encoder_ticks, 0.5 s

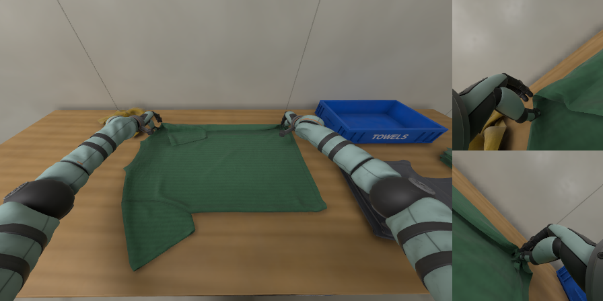R joints 77 43 -49 50 37 -31 53, 836 -272 28, 51 1 -86, 86 1 51, 0, tips 11 35 104, 18 42 105, 2 42 104. L joints 75 45 -41 42 79 -25 8, 831 320 30, 48 -19 -86, -87 0 -49, 26, tips 13 -20 104, 18 -58 105, 3 -59 105. Torso joints 133. Base. Head 0 28. Camera 234 0 441, 72 0 -70, 0 -100 0
2929,2538,1488,2621,2465,1695,2646,0,11,35,104,18,42,105,2,42,104,2907,2565,1579,2521,2949,1767,2137,26,13,-20,104,18,-58,105,3,-59,105,133,0,0,2048,2049,2366

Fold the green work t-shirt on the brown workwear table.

2929,2538,1488,2621,2464,1695,2646,0,16,65,88,15,21,94,4,34,100,2905,2630,1635,2560,3141,1576,2010,26,13,-20,104,18,-58,105,3,-59,105,133,0,0,2048,2049,2366
